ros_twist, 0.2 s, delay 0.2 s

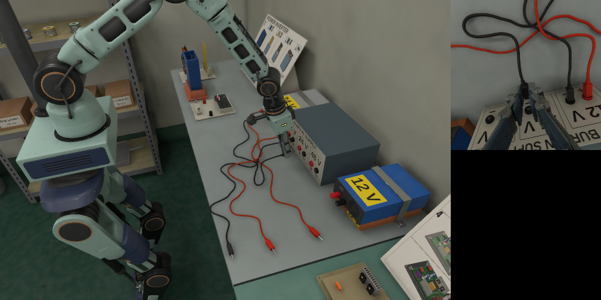R 631 -48 71, 25 0 -97, 0 100 0, 12. Base. Camera 267 -780 731, 16 76 -63, 96 -25 -7

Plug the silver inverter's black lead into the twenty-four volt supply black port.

twist: {linear: {x: 0.048, y: -0.021, z: -0.024}, angular: {x: -0.01, y: -0.11, z: 0.00}}
gripper: {position: 0.000}
cmd_vel: {linear: {x: 0.000, y: 0.000}, angular: {z: 0.00}}
